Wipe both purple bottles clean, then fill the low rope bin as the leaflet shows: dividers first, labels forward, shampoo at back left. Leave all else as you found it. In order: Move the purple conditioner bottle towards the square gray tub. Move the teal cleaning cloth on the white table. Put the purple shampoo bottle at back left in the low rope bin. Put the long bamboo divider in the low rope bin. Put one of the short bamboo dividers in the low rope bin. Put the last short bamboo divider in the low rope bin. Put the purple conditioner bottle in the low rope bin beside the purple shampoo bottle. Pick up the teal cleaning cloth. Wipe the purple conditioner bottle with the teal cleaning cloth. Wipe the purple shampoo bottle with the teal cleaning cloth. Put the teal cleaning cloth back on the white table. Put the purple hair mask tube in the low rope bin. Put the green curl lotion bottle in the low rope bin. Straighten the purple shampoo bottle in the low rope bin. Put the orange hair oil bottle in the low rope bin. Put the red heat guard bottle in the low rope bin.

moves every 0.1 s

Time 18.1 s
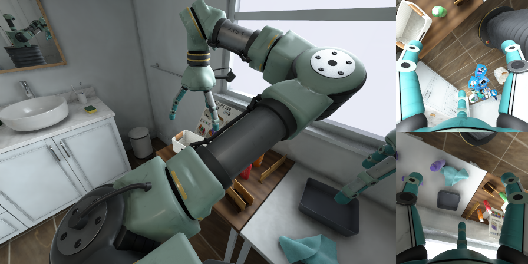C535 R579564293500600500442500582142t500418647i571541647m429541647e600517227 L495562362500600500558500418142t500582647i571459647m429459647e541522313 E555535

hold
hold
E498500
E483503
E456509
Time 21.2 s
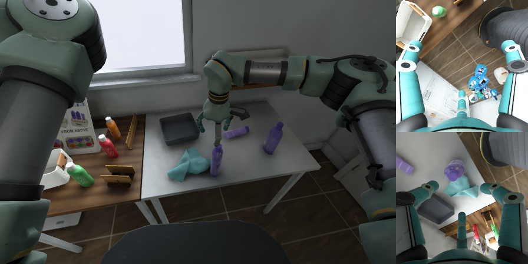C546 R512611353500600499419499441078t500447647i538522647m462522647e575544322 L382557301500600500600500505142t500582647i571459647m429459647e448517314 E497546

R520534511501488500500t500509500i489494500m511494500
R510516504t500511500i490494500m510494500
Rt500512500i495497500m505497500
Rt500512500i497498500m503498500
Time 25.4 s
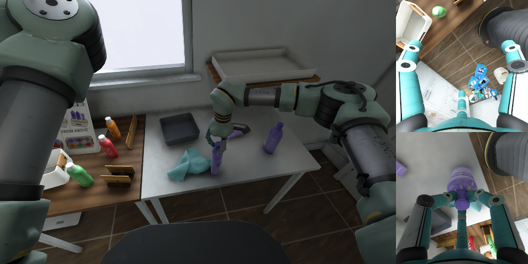C546 R517629356501600500426500433021t500482646i516509646m483510646e577555322 L382557301500600500600500505142t500582647i571459647m429459647e448517313 E497546

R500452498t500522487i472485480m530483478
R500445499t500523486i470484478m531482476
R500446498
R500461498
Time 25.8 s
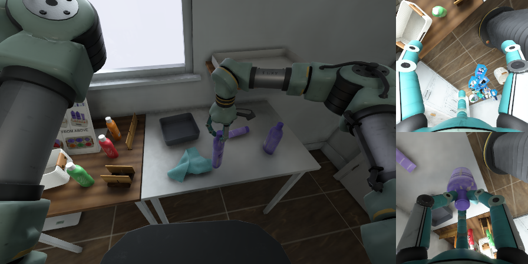C546 R517612356500600500426500433020t500483645i516509646m483510646e578544322 L382557301500600500600500505142t500582647i571459647m429459647e448517313 E497546

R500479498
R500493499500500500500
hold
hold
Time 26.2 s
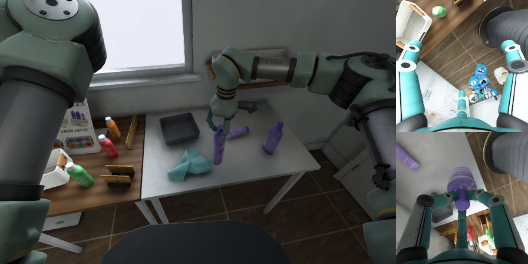C546 R517607356500600500426500433020t500483645i516509646m483510646e578541321 L382557301500600500600500505142t500582647i571459647m429459647e448517313 E497546

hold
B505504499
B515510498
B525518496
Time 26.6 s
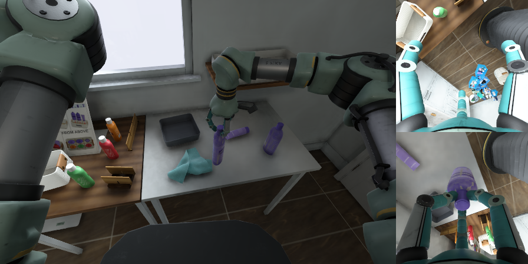C546 R516607357500600501426500433020t500483645i516509646m483510646e576541323 L382556302499600500600501505142t500582647i571459647m429459647e446518316 E497546

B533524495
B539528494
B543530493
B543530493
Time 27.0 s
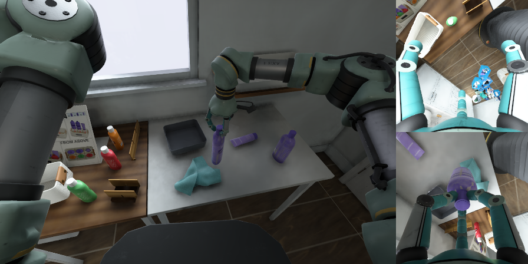C546 R516608357501600500426500433020t500483645i516509646m483510646e577541321 L382558302500600499600500505142t500582647i571459647m429459647e448518313 E497546

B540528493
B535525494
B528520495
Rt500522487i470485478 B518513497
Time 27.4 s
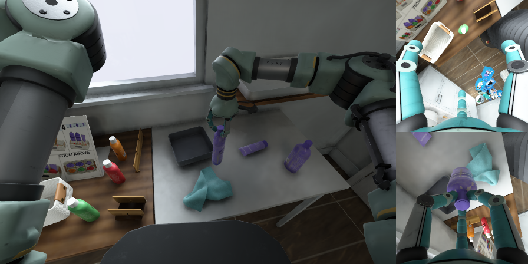C546 R517607355501600500426500433020t500483645i516509646m483510646e579540320 L382557300500600500600500505142t500582647i571459647m429459647e449517312 E497546

B508506499
hold
hold
hold
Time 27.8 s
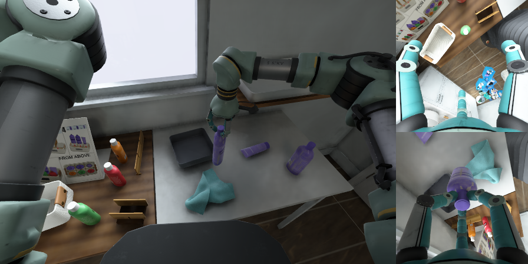C546 R517607355500600500426500433020t500483645i515509646m483510646e579540321 L382557300500600500600500505142t500582647i571459647m429459647e448517313 E497546

hold
hold
hold
hold
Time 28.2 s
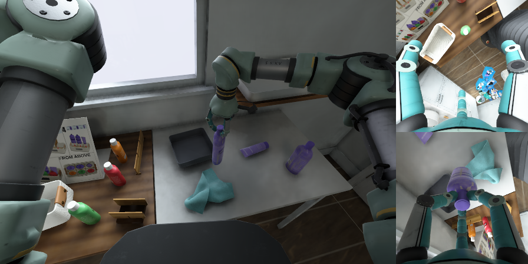C546 R517607356500600500426500433020t500483645i515509646m483510646e578541321 L382557301500600499600500505142t500582647i571459647m429459647e448517313 E497546

hold
hold
hold
hold
